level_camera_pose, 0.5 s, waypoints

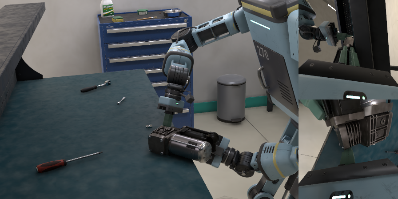R 27 659 1464, -26 91 -33, -52 -42 -74, 0. L 125 690 1428, -89 -37 27, -46 78 -43, 9. Base. Camera 697, -2 34 94, 100 5 0
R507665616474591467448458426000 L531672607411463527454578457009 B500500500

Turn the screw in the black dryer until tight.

L531673607411463528463520409000
